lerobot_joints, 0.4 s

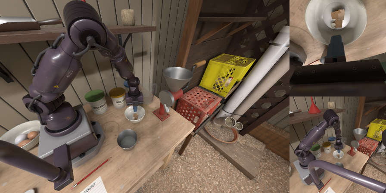R joints 43 43 42 122 -53 39 -25, 324 -44 103, -5 -4 -100, 90 -44 -3, 0. Camera 122 -412 537, 47 62 -63, 80 -60 0
{"j1.pos": 42.6, "j2.pos": 43.2, "j3.pos": 42.5, "j4.pos": 122.2, "j5.pos": -53.1, "j6.pos": 39.4, "j7.pos": -25.2, "grip.pos": 0}

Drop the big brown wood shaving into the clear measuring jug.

{"j1.pos": 31.2, "j2.pos": 52.9, "j3.pos": 33.7, "j4.pos": 112.5, "j5.pos": -55.9, "j6.pos": 49.5, "j7.pos": -20.6, "grip.pos": 0}
